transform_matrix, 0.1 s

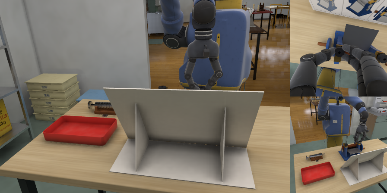R 739 108 173, 1 0 -100, 32 -95 0, 19, tips 0 -22 176, 15 20 178, -15 20 178. Camera 1589 312 492, -82 -43 -38, -44 89 -7
matrix: 0.949 0.316 0.008 0.739 0.316 -0.949 0.002 0.108 0.008 0.001 -1.000 0.173; gripper: 0.019; thumb: 0.000 -0.022 0.176; index: 0.015 0.020 0.178; middle: -0.015 0.020 0.178

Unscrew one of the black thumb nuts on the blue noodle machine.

matrix: 0.710 0.704 0.008 0.738 0.704 -0.710 0.003 0.108 0.008 0.004 -1.000 0.175; gripper: 0.004; thumb: 0.000 -0.008 0.171; index: 0.015 0.008 0.173; middle: -0.015 0.008 0.173
